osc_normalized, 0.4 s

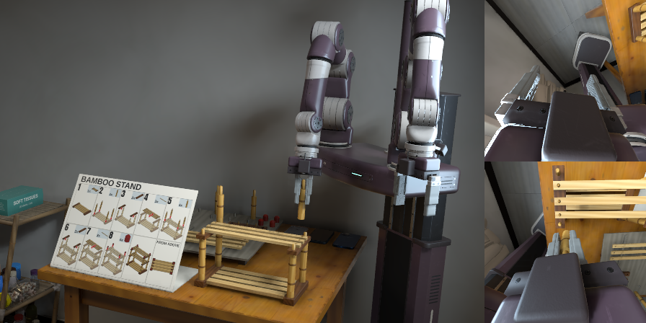R 288 6 263, 13 16 -98, 79 -61 0, 19. L 193 354 332, 1 1 -100, 1 -100 -1, 94. Base. Camera 1201 1410 695, -44 -87 -19, -89 44 5

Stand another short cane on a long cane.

[-0.021, 0.107, 0.017, 0.001, 0.008, 0.107, 1.00, 0.000, 0.003, -0.001, -0.003, 0.000, 0.000, -1.00, 0.000, 0.000, 0.000]
